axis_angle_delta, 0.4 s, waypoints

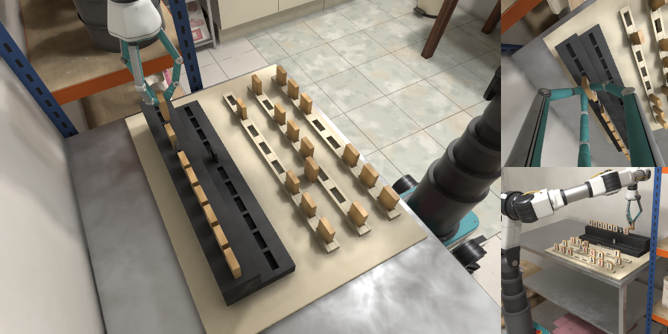R 707 -325 1009, 6 1 -100, -51 86 -2, 5, tips 0 -4 198, 15 9 199, -5 2 197. Base. Camera 749 209 1457, -23 -53 -81, -89 46 -5

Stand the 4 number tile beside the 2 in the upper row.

position: 0.5 -0.1 -3.5; rotation: -0.25 -0.96 -0.07 0.5; gripper: 0.0; thumb: 0.0 1.1 -0.4; index: -1.7 -1.3 -0.7; middle: 1.1 -0.6 -0.4
base: 0.0 0.0 0.0
